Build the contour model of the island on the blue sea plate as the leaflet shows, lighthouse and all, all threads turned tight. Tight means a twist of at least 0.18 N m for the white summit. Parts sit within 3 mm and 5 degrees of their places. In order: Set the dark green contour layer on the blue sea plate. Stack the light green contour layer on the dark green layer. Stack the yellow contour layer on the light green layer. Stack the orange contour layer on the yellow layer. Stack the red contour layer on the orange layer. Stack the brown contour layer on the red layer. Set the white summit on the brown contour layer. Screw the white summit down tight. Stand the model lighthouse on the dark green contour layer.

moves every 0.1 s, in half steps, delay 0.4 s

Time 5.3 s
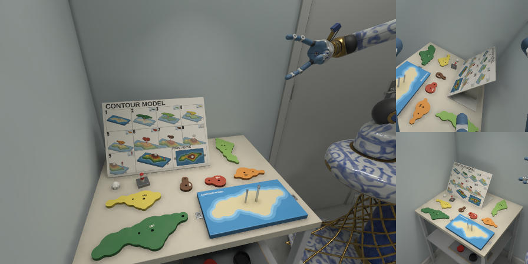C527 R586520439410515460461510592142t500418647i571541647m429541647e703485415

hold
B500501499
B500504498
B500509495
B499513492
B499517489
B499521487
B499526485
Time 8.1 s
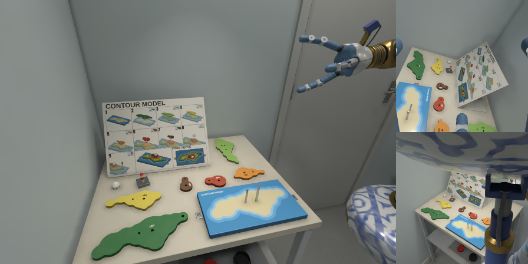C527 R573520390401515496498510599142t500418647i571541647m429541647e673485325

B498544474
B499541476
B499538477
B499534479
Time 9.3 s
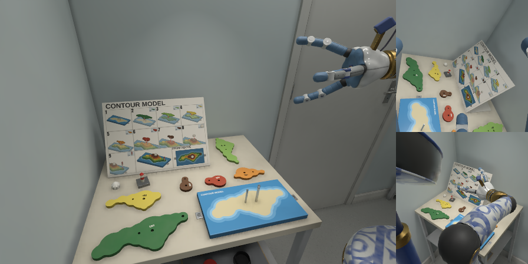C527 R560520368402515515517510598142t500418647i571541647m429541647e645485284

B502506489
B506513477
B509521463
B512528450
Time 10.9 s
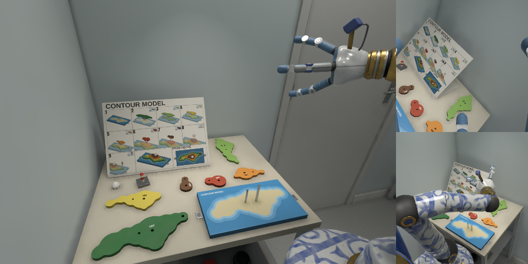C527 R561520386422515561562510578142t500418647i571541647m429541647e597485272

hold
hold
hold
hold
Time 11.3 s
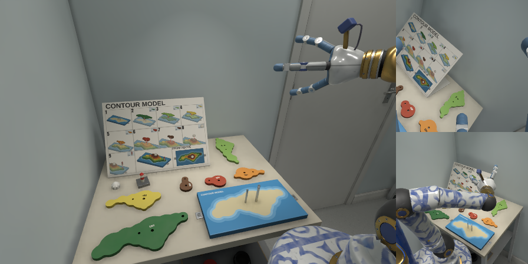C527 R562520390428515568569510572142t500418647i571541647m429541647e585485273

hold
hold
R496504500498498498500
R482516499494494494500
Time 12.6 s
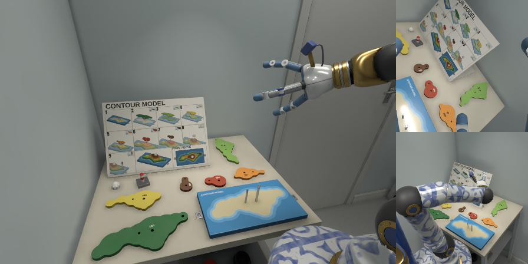C527 R542542383423548542549504587142t500418647i571541647m429541647e590482282

R411570449538430442500e473496552
R399554446545426453500e463498544
R387538439550424465500e458498536
R380524429549424479500e456500525
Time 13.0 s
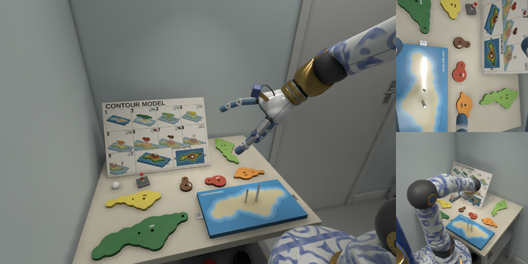C527 R525565371443581516506485599142t500418647i571541647m429541647e590481294

R375514412547424491500
R382508399540428498500
R396502394534434502500
R414502397526444506500
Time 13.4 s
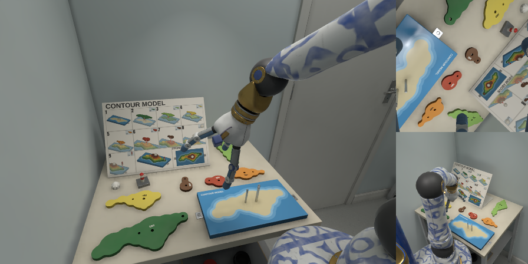C527 R506576361462591519454464581142t500418647i571541647m429541647e583480301

R435502410518456505500
R458500433512468505500
R480500463506482504500
R495500488
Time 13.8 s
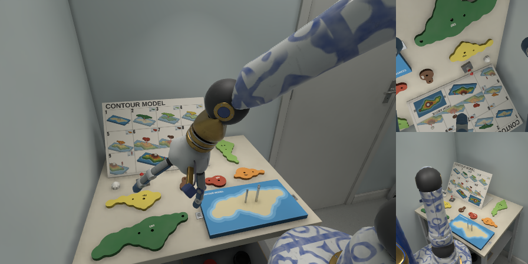C527 R478578339453585524420448528142t500418647i571541647m429541647e572481303

hold
hold
hold
hold
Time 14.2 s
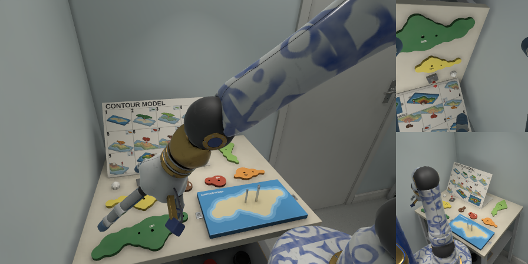C527 R469578326446582521417444507142t500418647i571541647m429541647e570481303

R500502502500500498500
R498516508496498492500t500506500i495497500m505497500
R495534518495500486500t500512500i490494500m510494500
R492558532492500473500t500511500i490494500m510494500
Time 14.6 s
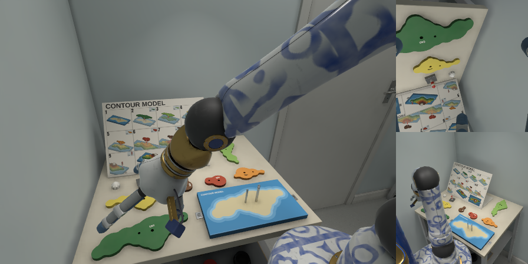C527 R469578327446582520418444508142t500418647i571541647m429541647e570481303

R489576541488500465500t500509499i492495499m508495499
R487590549484500459500t500505500i497498500m503498500
R487594549484500459500t500500501i497499501m503499501
R487594547486500461500t500508502i483491501m517491501
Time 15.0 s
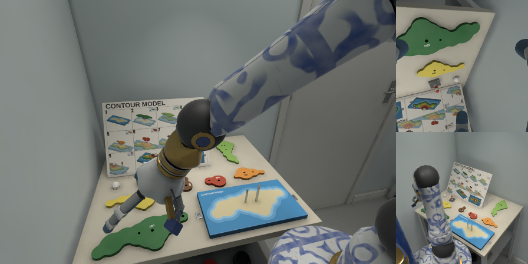C527 R469585330456588517412454510126t500429647i562535647m438535647e562483307

R489586541488502465500t500499500i499500500m501500500
R492580534490502471500t500505500i494496500m506496500
R493568524493500480500t500498499i508504499m492504499
R497550514497500488500t500499499
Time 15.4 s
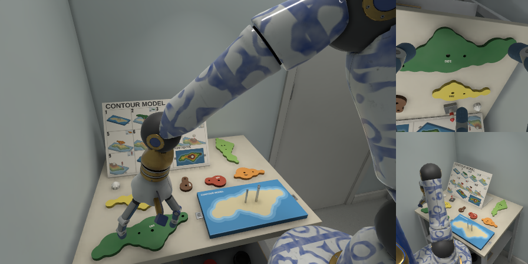C527 R467605340484598506402483513112t500434648i554532648m446532648e541495321

R500534506
R500518502
hold
hold
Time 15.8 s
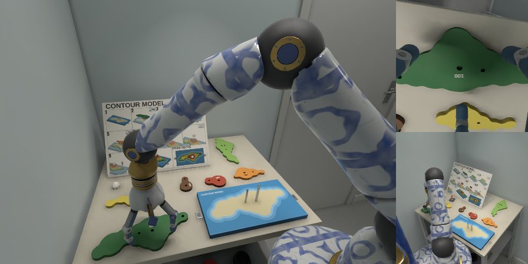C527 R466620345501600500401501514112t500435647i555532647m445532647e529508329

hold
hold
R500508500
R498516500
R498520500
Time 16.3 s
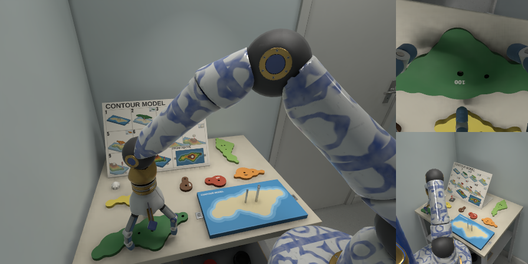C527 R466622346501600500401501514116t500434647i557533647m443533647e528509330

R500516500
hold
hold
R500500500t500506500i498499500m502499500
Rt500508500i497498500m503498500
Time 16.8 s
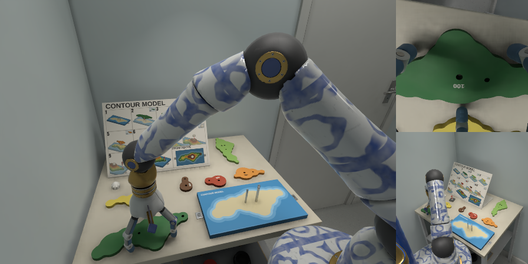C527 R466626346501600500401501514116t500434647i557533647m443533647e526511330

Ri497498500m503498500
Rt500502500i496498500m504498500
Ri496498500m504498500
Ri496498500m504498500
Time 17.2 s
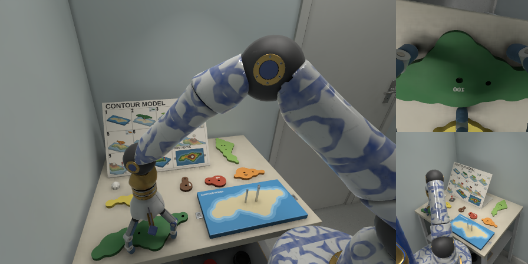C527 R466626346501600500401501514110t500439647i556532647m444532647e526511330

Rt500501500i496498500m499500500
Rt500498500i496498500
Ri496498500
Rt500506500i491495500m510494500
Rt500516499i482490498m522488499
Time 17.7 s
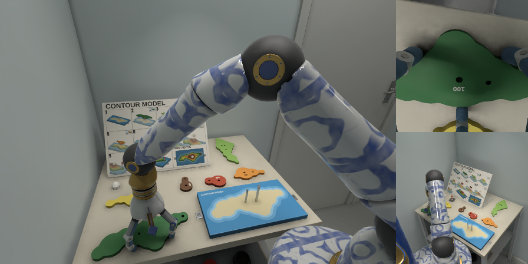C527 R466626346501600500401501514103t500441647i551529647m448530647e526511330

Rt500523498i474485495m530483496
hold
Ri477491496m529482496
Ri477493497m528482497
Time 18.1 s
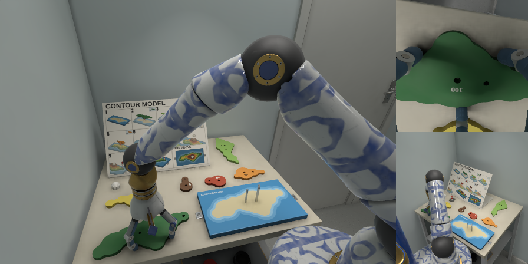C527 R466626346501600500401501514098t500442647i546526647m448530647e526511330

Ri477494497
hold
R500496500
R502478500
R510456505t500518498i477494496m528481496
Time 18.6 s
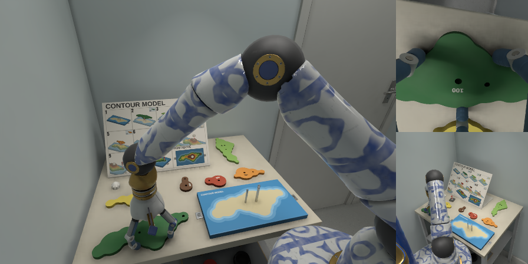C527 R466626346501600500401501514094t500445647i544523646m448530647e526511330

R533442516
R560438528500502500500
R582434539500504500500
R595432546
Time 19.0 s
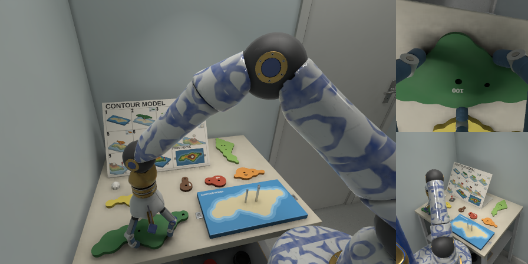C527 R467622346501600500401501514094t500445647i544524647m447530647e528508330

R603434550500504500500t500517499i477494497
R609438551500504498500
R611446551498504498500
R613454555498504498500
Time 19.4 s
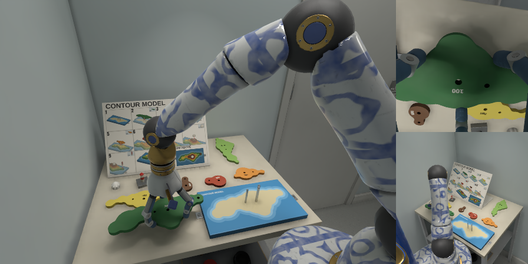C527 R483608353500600500401500516094t500445646i543524647m446530647e543497329

R615468557500504498500
R615482555500506498500
R607494551i478495496
R592504544500504498500
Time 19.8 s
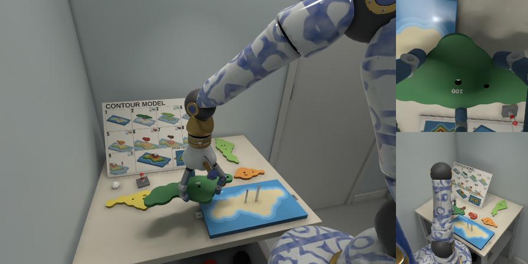C527 R506597364500600500402500519094t500445647i542525647m446530646e561487325

R562512530
R537516518
R517510509t499517499m531483497
hold
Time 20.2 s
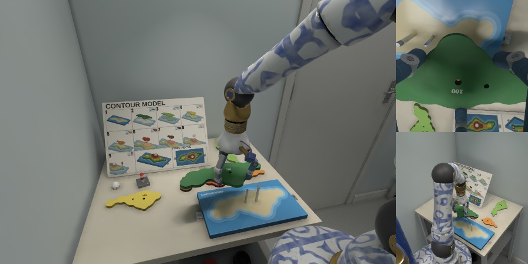C527 R528595374500600499402500522094t500446647i542526647m445530646e570485323

R500498500
hold
R502500498
R518504493t499516498i479494496
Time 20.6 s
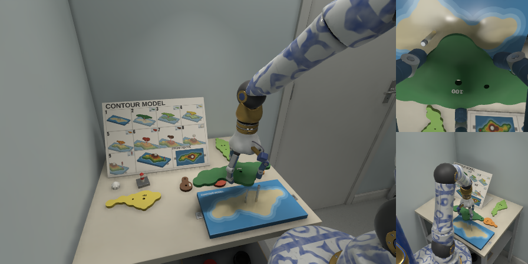C527 R533597376500600499403500523094t500446647i542526647m445530646e571485324

R537510486500498500500
R555516479500496500500
R564518476500494500500t499515499m532483497
R551520481
R531520488
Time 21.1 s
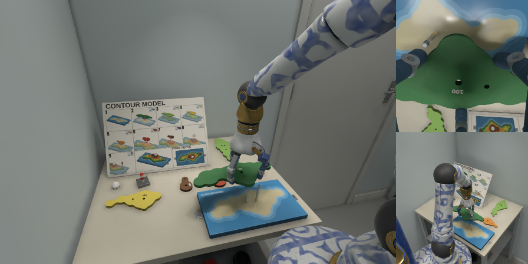C527 R535598375500600500403501523094t500446647i542526647m445530646e571484323

R512518495
R504514498t499515499i480495497
R500514500
R500514500t499515499m532483497
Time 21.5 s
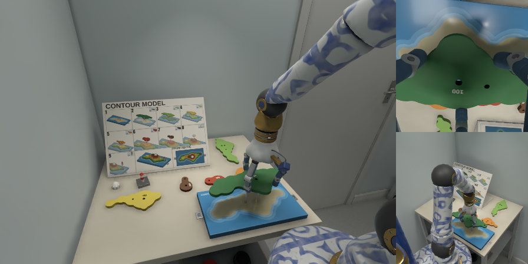C527 R547602371500600500402500519094t500446647i542526647m446531646e575483319

R500512500t499515499
R500510500t499515499
R500506500t499515499
R500506500t499514499
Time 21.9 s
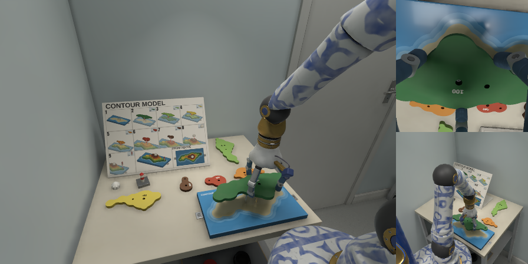C527 R548605370500600500402500519094t500446647i542526647m446531646e574483321

Rt499514499
Rt499514499i480496497
Rt499514499
R500504500t499514499
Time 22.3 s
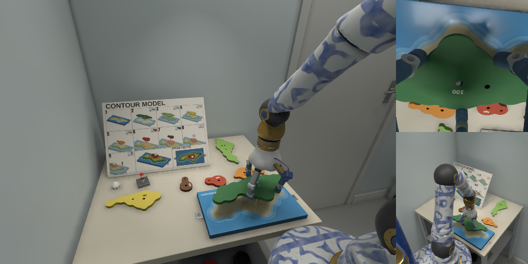C527 R548607370500600500402500519095t500446647i542526647m446531646e574484322

Rt499514499m532483497
R502504500t499514499
Rt499514499
Rt499514499
Rt499514499
R500500500t499514499i479496496
Rt499514499
Rt499514499
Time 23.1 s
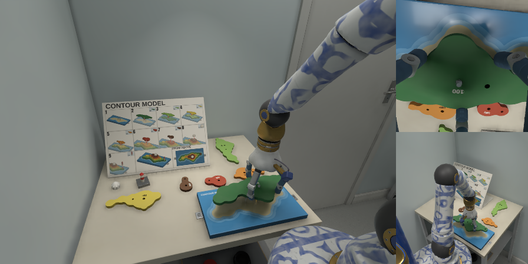C527 R548608370500600500402501519095t500446647i542526647m446531646e574484323

Rt499514499
Rt499514499i479497497
Rt499514499
R500502500t499514499i479497496
R500520500t499513499
R500538500t499513499
R500552500t499513499
R500556500t499513499
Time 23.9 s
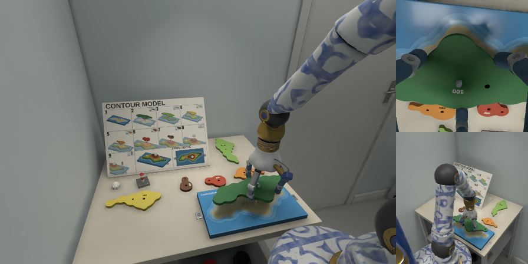C527 R548608370500600500402500519095t500446647i542526647m446531646e574484323

R500544500t499513499
R500530500t499510499i484497498m524487499
R500514498t500503500i494499500m508496501
Rt500499500i501500500m499500500
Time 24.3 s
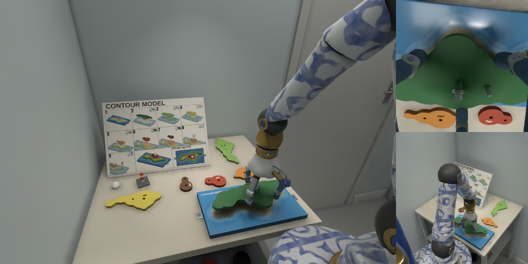C527 R548617370501600499402501519095t500446647i542527647m446531646e570488331

Rt500499500i501501500m499501500
Rt500498500i502501500m499501500
Rt500498500i503502500m499501500
Rt500493500i508504501m496502500
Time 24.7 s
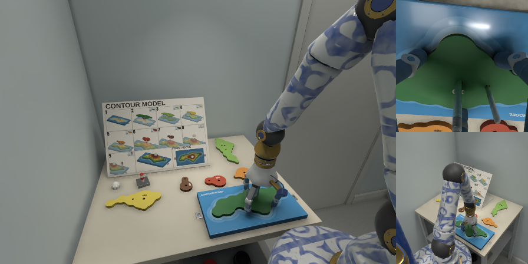C527 R548622370500600499402500519098t500445647i543527646m444532646e569489334

Rt500486499i518510500m491506500
Rt500487499i521511499m491506500
Rt500494500i520510498m496502500
Ri513506498m502499500
Rt500502500i501500500m504498500
Rt500502500i494496501m504498500
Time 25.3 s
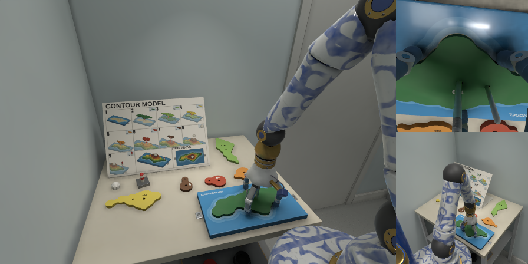C527 R548622370500600499402500519117t500434646i551531647m437536646e569489335

Rm504497500
Rt500504501i493496502m506496502
Rt500512502i485491503m516491503
Rt500521501i474485502m527485502
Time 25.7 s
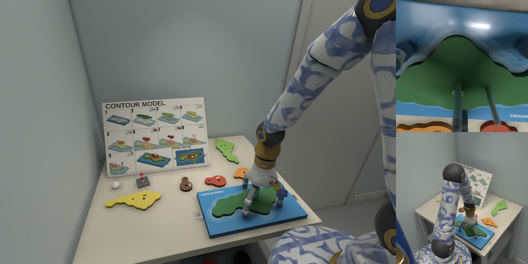C527 R548622370500600500402500519131t500431646i567539645m436537646e569489334

R502498500t500521500i472484500m529484500
R502482500t500513499i481489499m521488499
R502460498t500505500i501501500m511492500
R500432502502500500500t500496500i512510499m500497500
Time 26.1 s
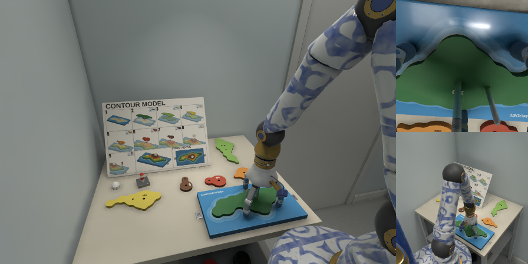C527 R548622370500600500402500519112t500438647i556532648m444532648e569489334

R500416508504504500500t500494499i513510498m499498499
R499424524510516505500t500501499i499500499m507495499
R495442544515530509500t500508499i490494499m510495499
R492466564519542513500t500504500i501500500m499502499
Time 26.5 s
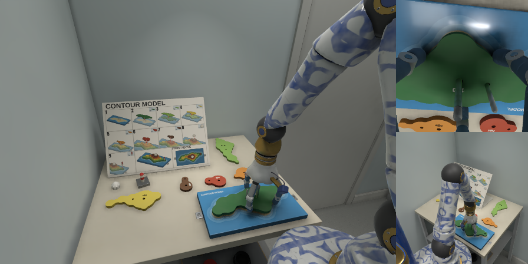C527 R548616370500600500402500520096t500444648i544524648m447532648e572486328

R491480578525550516500t500506500i501500499m499501499
R491490584525554520500t500507500i498498499m503499499
R491494588523556523500i491495500m510495500
R491498590521556525500t500508500i490494500m511494500
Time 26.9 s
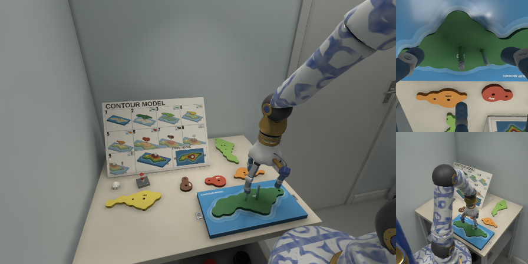C527 R548603375497600507405495531094t500445647i548528647m453526647e575483319

R490502592516556527500t500511500i490494500m510494500
R494504572511544521500t500512500i490494500m510494500
R498504536505522510500t500512500i490494500m510494500
Rt500513500i489494500m510494500
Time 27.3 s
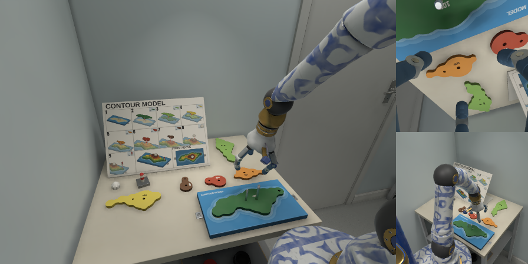C527 R546599396490596528429474565081t500454647i544525647m458524647e574484324

Rt500513500i489494500m511494500
R500500500500500500500t500513500i489494500m511494500
Rt500506500i489494500m511494500
Rt500504500i493496500m505497500
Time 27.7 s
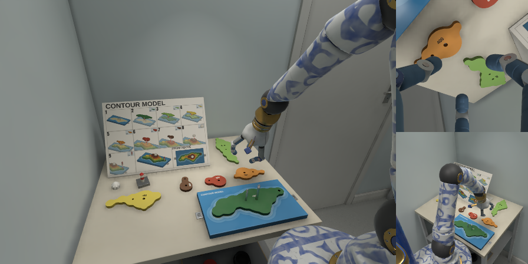C527 R544600408487592537451462578053t500468647i532518647m470517647e572486329

Ri495497500m504497500
R500500502t500506498i494496497m506496497
R499498514502508504500t500512494i486492492m515491492
R498498530503518510500t500499500i499499500m501500500
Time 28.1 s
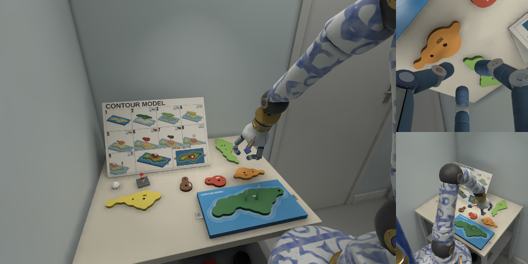C527 R544600408487592537451462578026t500481647i519511647m482511647e572486329

R495498552505530516500t500496502
R492500570507540522500m493504504
R489506579504546526500t500498501
R491512586502550528500
